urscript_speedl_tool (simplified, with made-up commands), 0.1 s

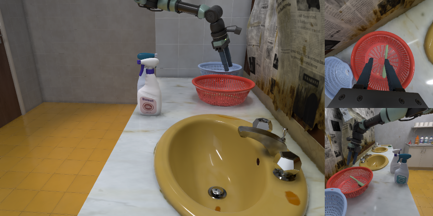R 302 226 1077, 36 93 11, -55 30 -78, 34. Camera 1224, 0 37 93, 100 1 0

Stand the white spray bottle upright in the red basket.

speedl(in_tool([0.023, -0.030, -0.094, 0.00, 0.00, 0.00]), a=5)
rq_move(148)
